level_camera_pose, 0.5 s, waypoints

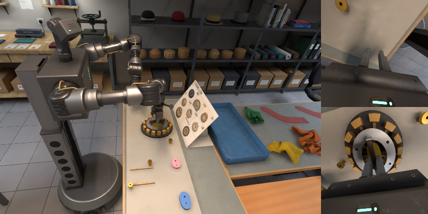R 35 821 907, 0 100 0, 17 0 -98, 12. L -131 819 1080, 0 100 0, -92 0 -40, 24. Base. Camera 904, 4 61 79, 100 -7 0
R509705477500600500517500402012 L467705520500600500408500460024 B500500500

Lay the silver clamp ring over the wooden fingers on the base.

R509708477500600500517500402007 L467705520500600500408500461024
